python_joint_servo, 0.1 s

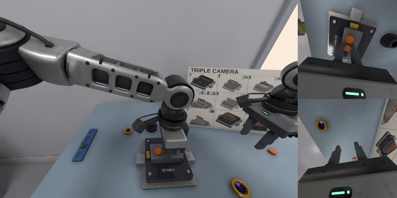R joints 122 91 -105 127 -80 104 -49, 297 -366 112, 1 0 -100, 100 -7 1, 42. L joints 115 -3 -103 100 113 -73 2, 310 -90 81, 0 -1 -100, 100 -7 0, 21. Torso joints 239. Base. Camera 129 -10 385, 85 -10 -52, -12 -99 0
right.servo_j([2.137, 1.591, -1.830, 2.222, -1.395, 1.817, -0.847])
right.gripper.move(0.042)
left.servo_j([2.010, -0.044, -1.795, 1.742, 1.977, -1.270, 0.037])
left.gripper.move(0.021)
torso.move(0.239)
base.move(0.000, 0.000, 0.000)

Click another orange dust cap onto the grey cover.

right.servo_j([2.137, 1.589, -1.829, 2.220, -1.394, 1.818, -0.848])
left.servo_j([2.003, -0.046, -1.800, 1.740, 1.973, -1.267, 0.036])
left.gripper.move(0.001)
torso.move(0.238)
